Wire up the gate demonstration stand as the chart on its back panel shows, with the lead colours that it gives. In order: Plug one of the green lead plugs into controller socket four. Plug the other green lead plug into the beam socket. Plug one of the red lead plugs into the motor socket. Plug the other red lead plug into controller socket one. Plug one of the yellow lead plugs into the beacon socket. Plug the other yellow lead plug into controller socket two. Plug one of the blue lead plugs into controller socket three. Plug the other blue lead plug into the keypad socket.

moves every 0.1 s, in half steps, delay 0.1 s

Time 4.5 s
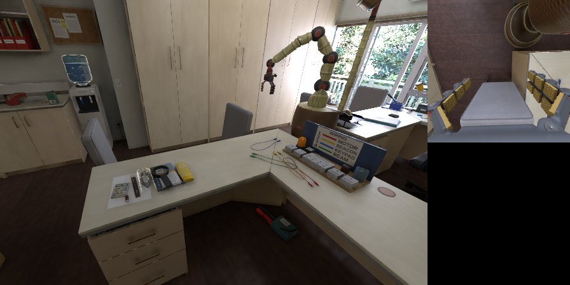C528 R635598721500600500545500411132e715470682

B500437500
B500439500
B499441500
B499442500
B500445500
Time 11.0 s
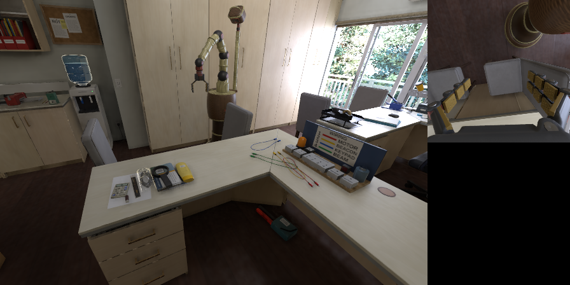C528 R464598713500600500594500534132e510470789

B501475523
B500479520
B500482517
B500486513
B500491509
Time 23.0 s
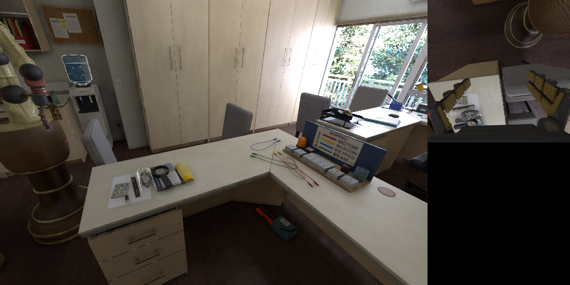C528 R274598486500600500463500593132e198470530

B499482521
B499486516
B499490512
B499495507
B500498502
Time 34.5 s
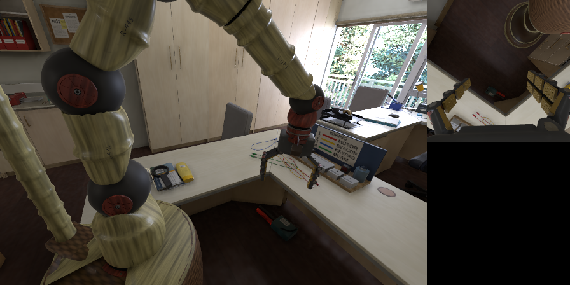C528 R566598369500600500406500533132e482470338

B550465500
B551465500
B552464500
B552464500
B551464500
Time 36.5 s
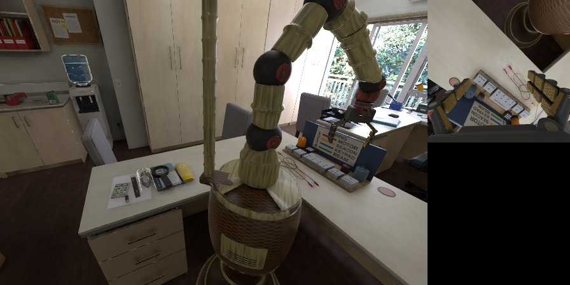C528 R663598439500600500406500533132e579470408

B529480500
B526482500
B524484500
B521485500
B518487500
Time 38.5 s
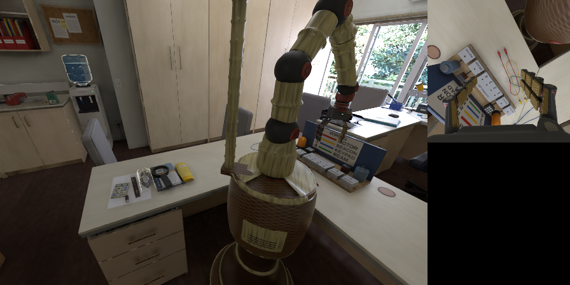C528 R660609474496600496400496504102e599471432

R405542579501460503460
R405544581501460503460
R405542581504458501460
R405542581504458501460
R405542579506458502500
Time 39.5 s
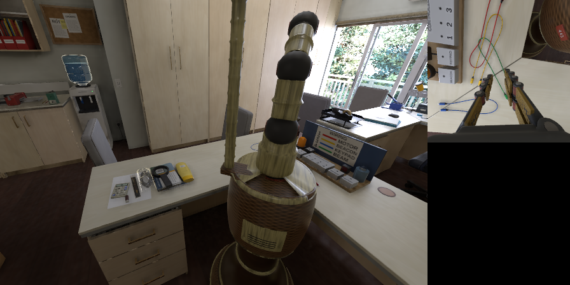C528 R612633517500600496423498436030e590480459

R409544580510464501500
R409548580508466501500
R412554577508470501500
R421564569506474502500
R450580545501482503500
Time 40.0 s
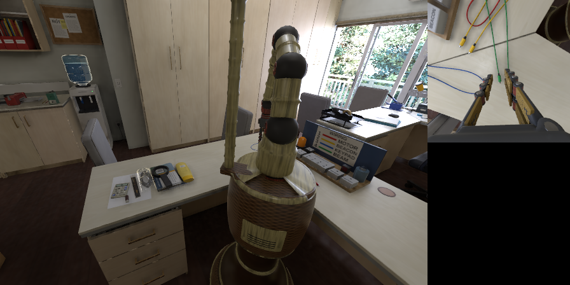C528 R589647538502600501445502417030e580490476

R476590522499490504500
R496576505499496504500
R503550499
R503522497
R501506496
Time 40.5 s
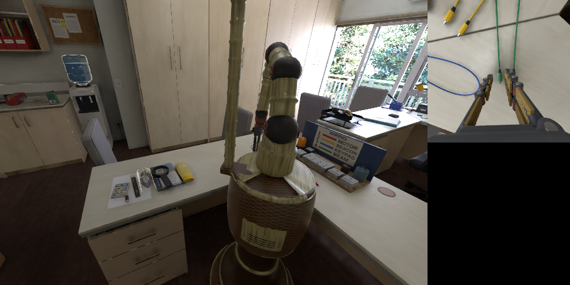C528 R584665543500600499451499413030e578504490

hold
hold
hold
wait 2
R503494497
hold
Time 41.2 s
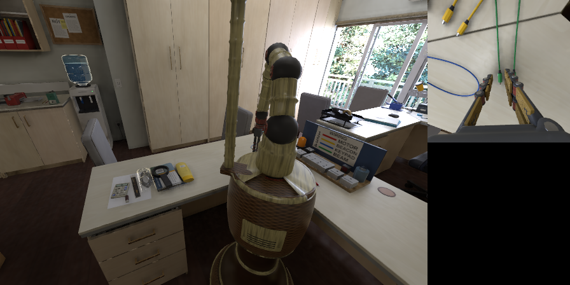C528 R584666543500600500451500413030e578505491

hold
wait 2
R501500498
R499504496
R499508496
R499508496500498500500
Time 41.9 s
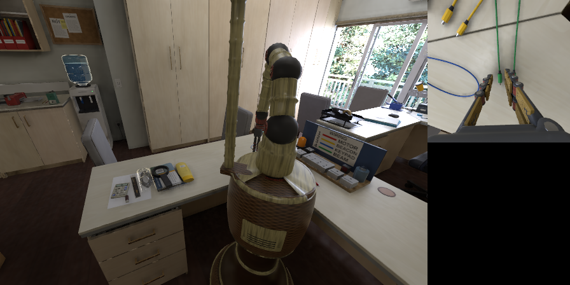C528 R584666543500600500451500413030e579506491

R499506496
R499506496
R499506497
R501506498500498500500
R501506498
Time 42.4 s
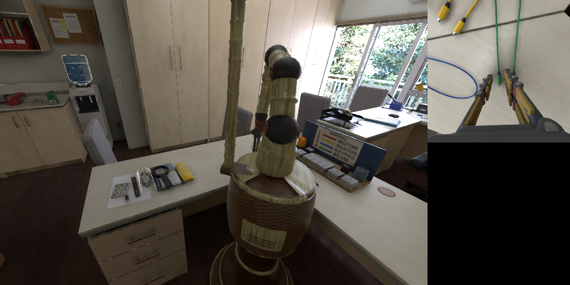C528 R584669542500600500452500413030e578507492

R499506496
R499506496
R499506497
R501506498
R501506498
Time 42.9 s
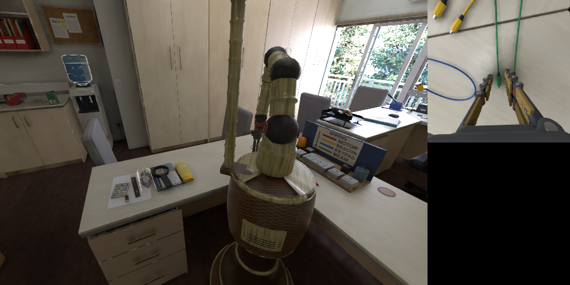C528 R583671542500600500452500412030e578509493

R501506498
R501506498
R501506498
R501504498
R501496496
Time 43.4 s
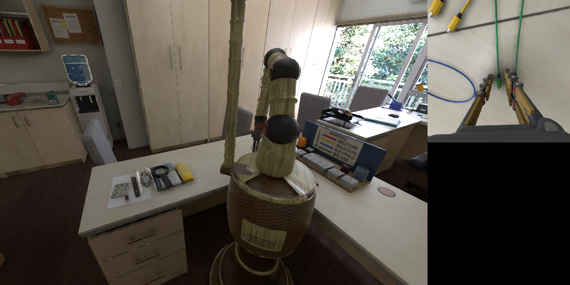C528 R583673542500600500452500412030e578511494

hold
hold
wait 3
R503498499
R503500499500498500470
hold
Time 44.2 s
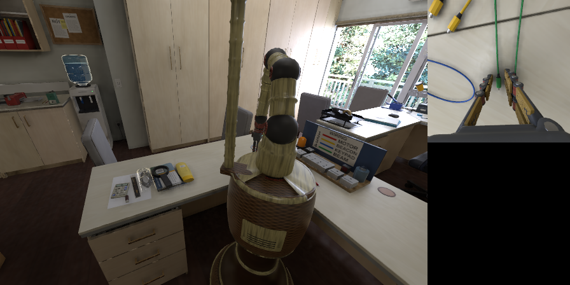C528 R583673542500600500452500412030e578511494

hold
hold
hold
hold
R499498496
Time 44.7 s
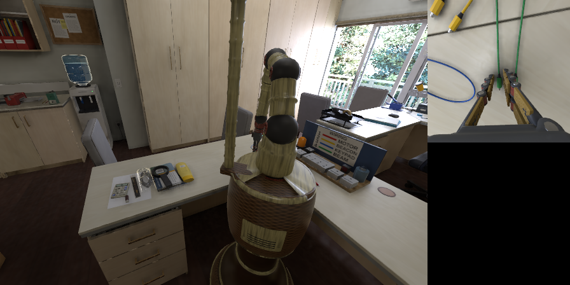C528 R584674542500600500453500412019e579511495

hold
hold
hold
hold
hold
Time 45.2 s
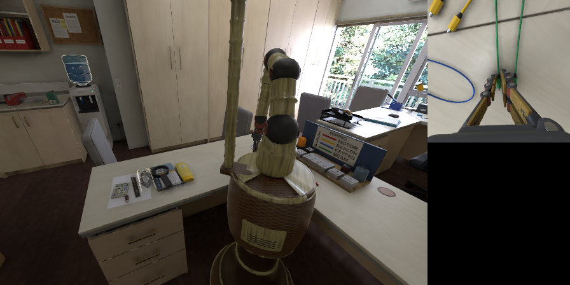C528 R583674542500600500453500412011e578511495

R503472499
R505444497501500498500
R516412490498494493500
R528398478494488486500
R550392468487482475500
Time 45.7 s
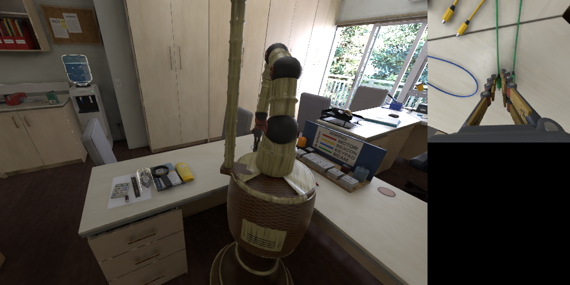C528 R585664542502600500454501411011e578504489

R570402458480478464500
R591424447474476452500
R604446437469474440500
R611468435466470430500
R610478439465466426500
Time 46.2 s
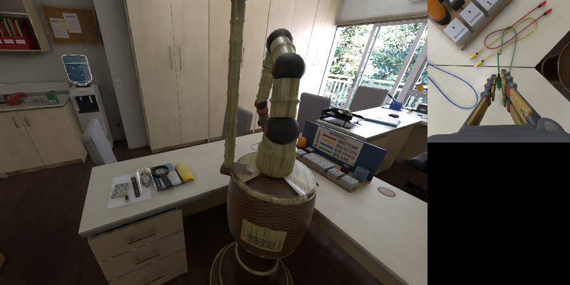C528 R603643530535592486472496404011e575493479

R606486444468462424500
R604490445471460426500
R604492443475454427500
R607492442480450431500
R609494441490450440500
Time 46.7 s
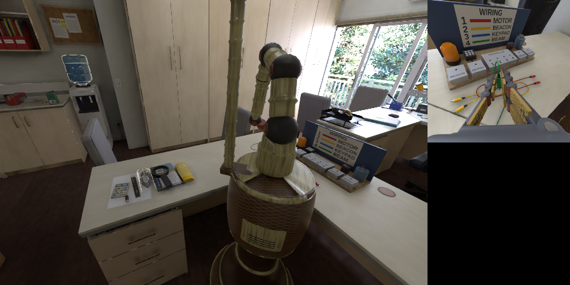C528 R631639515587548486497478402011e571508488

R611494437498454453500
R611498435510462468500
R611502435521470480500
R611506437530480486500
R610512441535488490500
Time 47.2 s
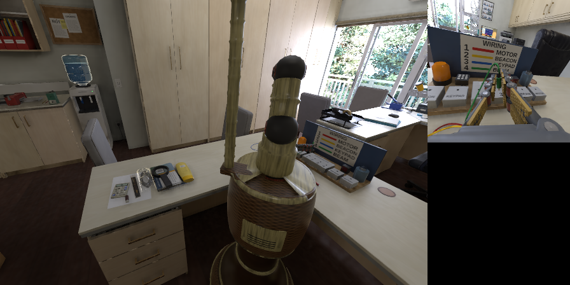C528 R660638500597512520522477405011e593526487

R600528457533494494500
R585544473529496495500
R554548488518498497500
R527546496506498500500
R506530500
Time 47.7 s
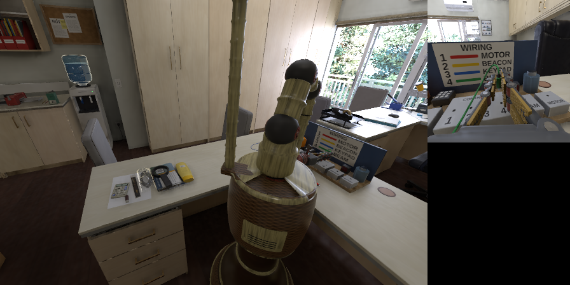C528 R683646491596499527527500404011e620543477

R499516497
R499506497
hold
R500500500
R498500499
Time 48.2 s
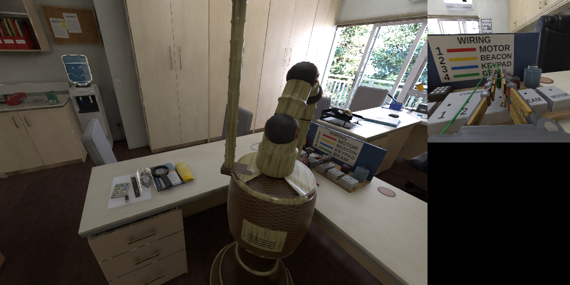C528 R684651491596500528528500404011e622548477

hold
hold
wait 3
R496496499
R494496498
hold
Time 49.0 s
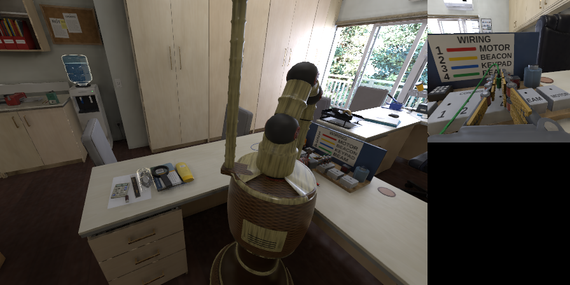C528 R684652491596500528528500404011e622548477

hold
hold
R499498497
R497502497
R496504494
R496506494
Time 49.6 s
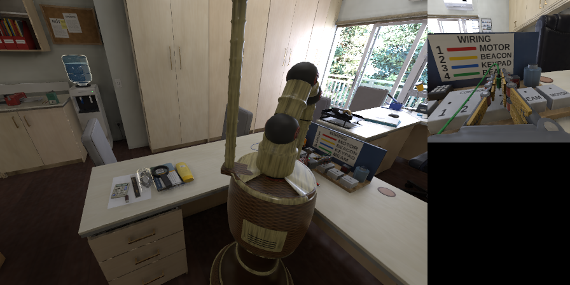C528 R683653490596500528528500404011e622548477

R495504496
R493504496
R495506496
R497508497
R499508497
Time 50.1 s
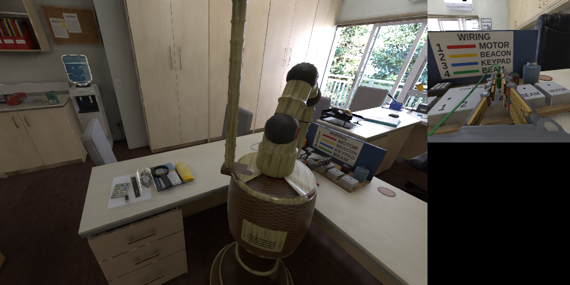C528 R683655490596500528528500404011e622551478

R499508497
R499506497
R499508497
R496510499
R498512499
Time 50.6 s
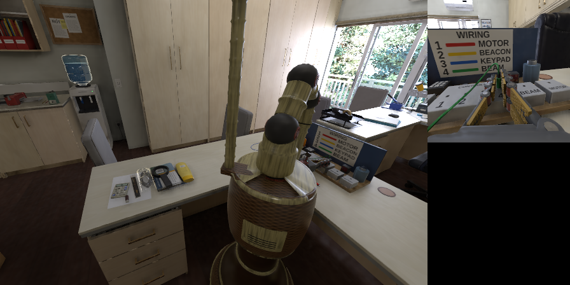C528 R683657489596499528528500404011e623554478

R498512499
R498514499
R498512499
R496508499
R496506499
R496500499
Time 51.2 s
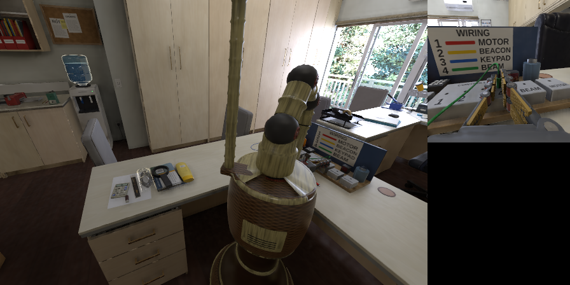C528 R683658489596498527527500404011e623556478

R496496499
hold
hold
R496496499502500501513
hold
hold
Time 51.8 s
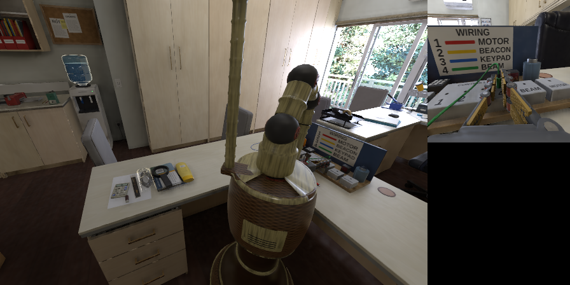C528 R683658489596500527527500404011e623555478

hold
hold
hold
R495496496
R474494489
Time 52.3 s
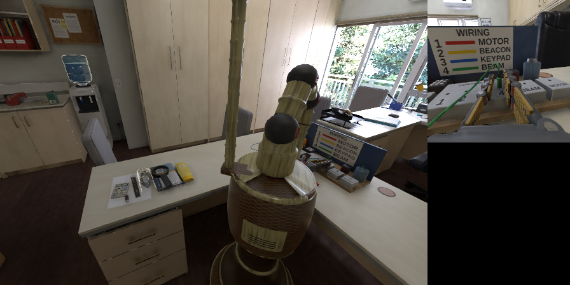C528 R682658490596500528528500404024e622555478

R449488483
R421478477
R407466476499500504500
R409448494494500517500
R420436514491502529506
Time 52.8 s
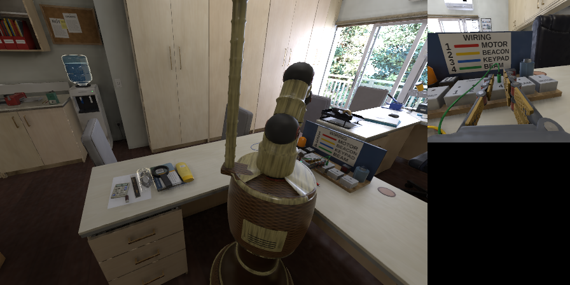C528 R668655485596502528528500404024e611551482

R417450534490508539500
R409476546488516544500
R404492555487526553500
R400500556488534563500
R398502555494538572500
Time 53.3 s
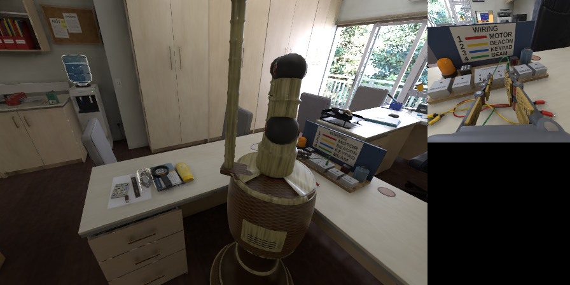C528 R645646494592537517518500402030e582516484

R401502554498538573500
R402502555503538570500
R401502558506536565500
R401502560508534559500
R399500558512530554500
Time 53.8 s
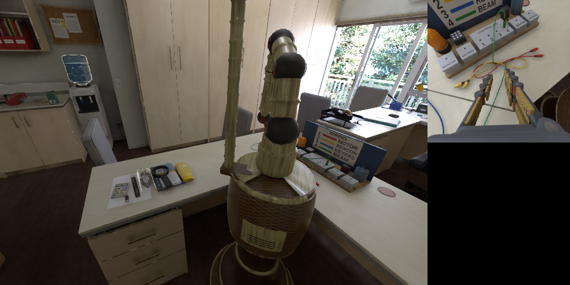C528 R619647508556582492485500401030e577492478

R396502561513530550500
R394504562516528547500
R397520564516526543500
R406538558515522538500
R435564540514518530500
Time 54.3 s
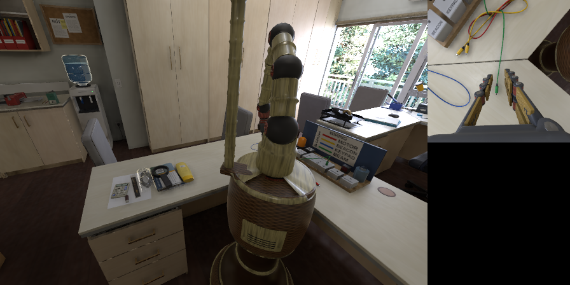C528 R592649524517598493460500408030e576487481

R473582519512512521500
R497576501508508513500
R503554497
R503526499
hold
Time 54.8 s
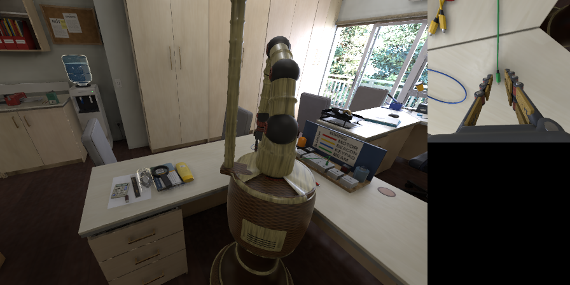C528 R584667530501600499451500413030e579499493

hold
R501498498
hold
hold
hold
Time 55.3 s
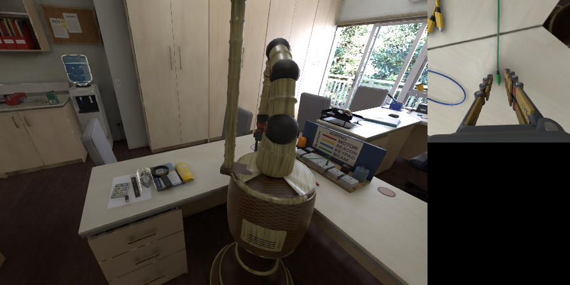C528 R584668530500600500451500413030e579500494

R503498497
hold
hold
R503496499
hold
R501498498
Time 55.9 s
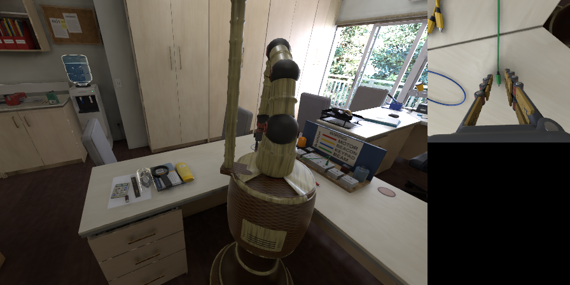C528 R584668530500600500451500413030e580500494

R501502498
R501506498
R503508499
R503508497500502500500
R503508497
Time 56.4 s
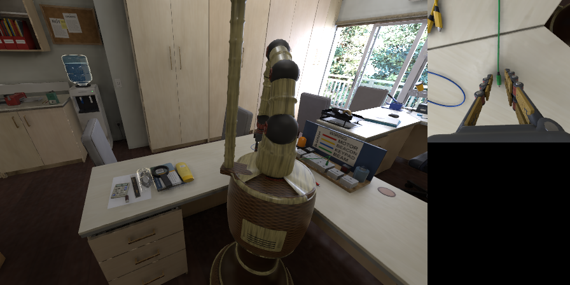C528 R584670530500600500451500413030e580502495

R501508496
R501506498
R501506498
R501506498
R501506498
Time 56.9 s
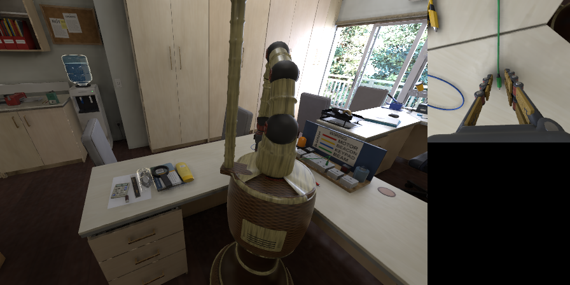C528 R585672530500600500450500413030e580504496

R501504498
R501504498
R501496498
hold
hold
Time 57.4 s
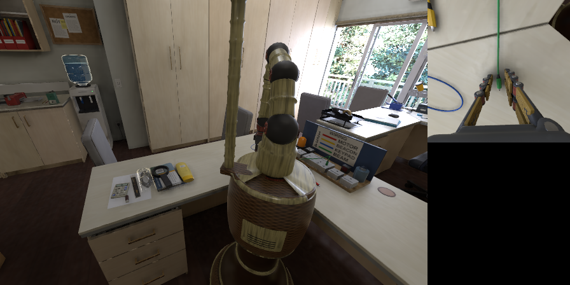C528 R585673530500600500450500413030e580505497

hold
hold
hold
R503498499
R503500499500500500470
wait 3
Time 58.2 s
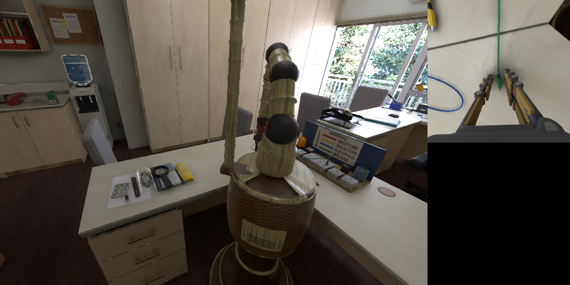C528 R585673530500600500450500413030e580505497

hold
R499498496
hold
hold
hold
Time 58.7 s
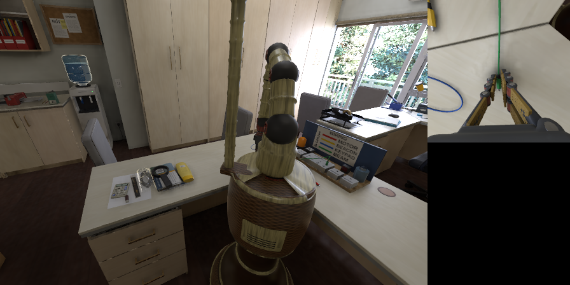C528 R585674530501600500450500413012e580505497

hold
hold
hold
R501472496
R504444495
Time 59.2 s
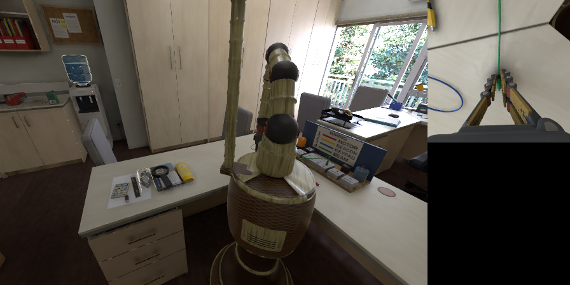C528 R585674530501600500450500413011e580505497

R515414492499496497500
R527400481496492492500
R545390472490488484500
R558394462485486476500
R576412447477484467500
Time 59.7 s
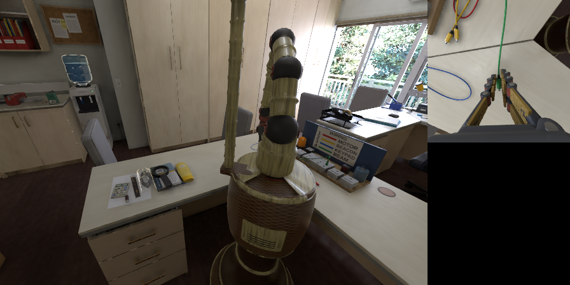C528 R590653527506600498455501411011e580489483

R590432435469482459500
R600454423462478448500
R604468420457474438500
R599482421456468433500
R595488426457464431500
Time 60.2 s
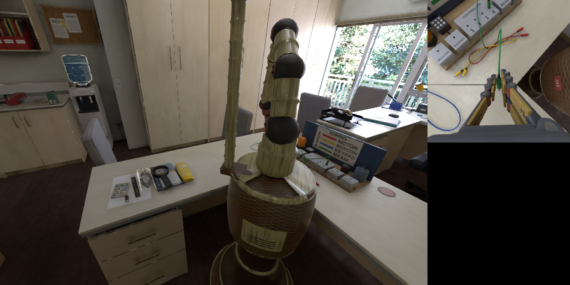C528 R612637509543587476470489405011e577485477

R593492427459458432500
R593492427462454435500
R599492429469450440500
R606492431478450445500
R612496439491458455500
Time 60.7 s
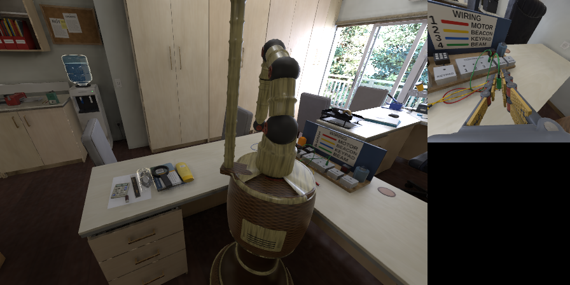C528 R636635491589540478492466406011e574504492

R615500449504466468500
R620500461521476475500
R621504470534484479500
R622514474542490482500
R616528474543492484500
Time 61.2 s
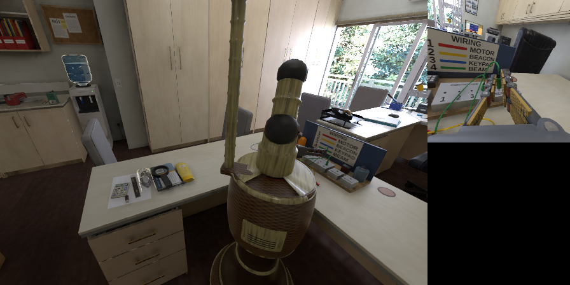C528 R667635479599512504506474404011e605524491

R597548474535492488500
R574562478526494492500
R545560485514496496500
R521548494
R504530499
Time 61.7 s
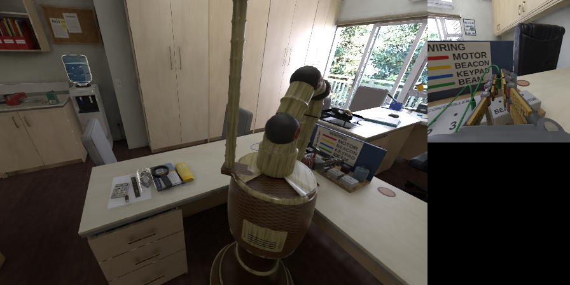C528 R690647474600499510510499400011e633545479

R499516497
R499508497
hold
R498500499
hold
